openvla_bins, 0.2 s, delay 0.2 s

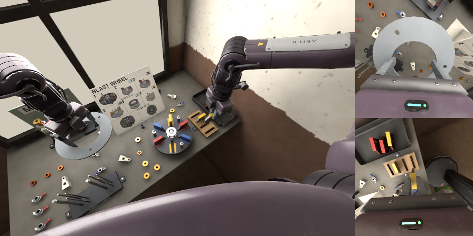R 157 -15 620, 0 56 83, 37 77 -52, 13. L -357 59 549, 0 56 83, 41 -75 51, 96. Base. Camera 1478, 0 -56 -83

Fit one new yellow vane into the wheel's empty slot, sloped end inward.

101 141 119 128 169 188 0 128 128 128 128 128 128 255 128 128 128
